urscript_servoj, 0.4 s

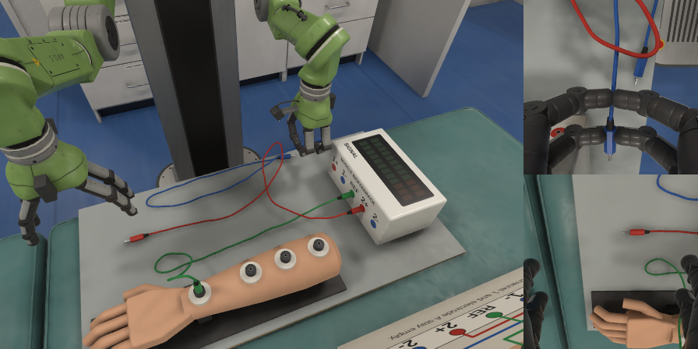R joints 16 -28 86 57 114 154 9, 441 -298 160, 0 0 -100, 0 100 0, 126, tips 18 -74 147, 18 74 147, -18 74 147, -18 -74 147. L joints -8 -51 76 80 49 -132 56, 358 154 70, 0 -2 -100, -100 2 0, 0, tips 18 7 130, 18 -5 130, -18 -10 129, -18 10 128. Torso joints 634. Base. Camera 827 -140 612, -60 24 -76, 37 93 0
servoj([0.2716, -0.4926, 1.5055, 0.9970, 1.9970, 2.6943, 0.1551]) # right
rq_move(0) # right
set_thumb([0.018, -0.074, 0.147]) # right
set_index([0.018, 0.074, 0.147]) # right
set_middle([-0.018, 0.074, 0.147]) # right
set_ring([-0.018, -0.074, 0.147]) # right
servoj([-0.1398, -0.8820, 1.3230, 1.3897, 0.8606, -2.3043, 0.9706]) # left
rq_move(255) # left
set_thumb([0.018, 0.007, 0.130]) # left
set_index([0.018, -0.005, 0.130]) # left
set_middle([-0.018, -0.010, 0.129]) # left
set_ring([-0.018, 0.010, 0.128]) # left
set_torso([0.634])
set_base([0.000, 0.000, 0.0000])

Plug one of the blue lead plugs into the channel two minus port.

servoj([0.2711, -0.4875, 1.4925, 1.0021, 2.0025, 2.6878, 0.1613]) # right
servoj([-0.1647, -0.5961, 1.5221, 0.9477, 1.0690, -2.5677, 1.1879]) # left
set_thumb([0.018, -0.012, 0.115]) # left
set_index([0.018, 0.023, 0.106]) # left
set_middle([-0.018, 0.016, 0.108]) # left
set_ring([-0.018, -0.016, 0.109]) # left
set_torso([0.636])
set_base([0.000, 0.000, 0.0005])
